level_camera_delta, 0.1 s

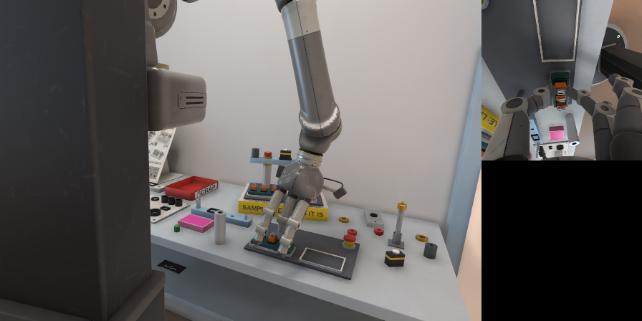R 125 322 684, -21 98 1, -50 -10 -86, 15, tips 0 -22 176, 30 94 176, 0 17 177, -30 94 177. Base. Camera 385, 1 21 98, 100 -4 0

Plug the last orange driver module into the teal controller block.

R499505500500502500485t500507498i500500500m500487495r500500500 B500500500
